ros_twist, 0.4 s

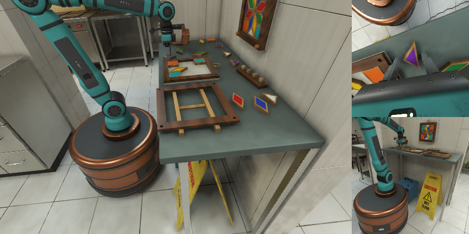R 434 81 881, 0 0 -100, 13 99 0, 57. Camera 396 -921 1232, 4 78 -63, 99 -10 -6

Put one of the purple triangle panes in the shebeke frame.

twist: {linear: {x: 0.000, y: 0.001, z: 0.004}, angular: {x: -0.01, y: -0.02, z: 0.00}}
gripper: {position: 0.029}
